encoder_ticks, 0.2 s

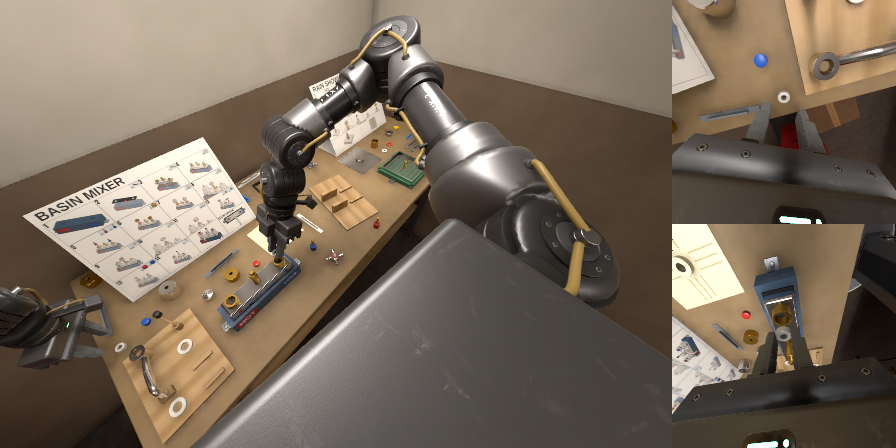R joints 103 31 -119 119 -45 4 77, 442 -126 136, -5 34 -94, -99 -16 0, 20. L joints 100 34 -126 96 -59 5 -140, 534 300 73, 0 0 -100, -93 36 0, 35. Torso joints 754. Base. Camera 108 -49 643, 47 -40 -79, -65 -76 0
3222,2398,693,3403,1530,2096,2923,20,3183,2433,612,3143,1379,2104,452,35,754,0,0,2048

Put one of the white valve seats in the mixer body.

3221,2398,693,3400,1531,2096,2921,10,3182,2432,612,3141,1379,2105,452,35,754,0,0,2048
